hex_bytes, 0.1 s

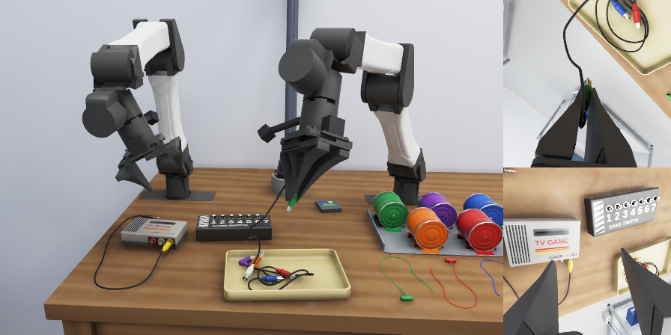R -176 290 847, 41 91 4, 90 -41 12, 75. L 65 252 652, -16 86 -48, 86 36 36, 10. Camera 426, 0 30 95, 100 0 0

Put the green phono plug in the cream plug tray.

8077F67F78187FE80700A8C783C8B6769850787FFF
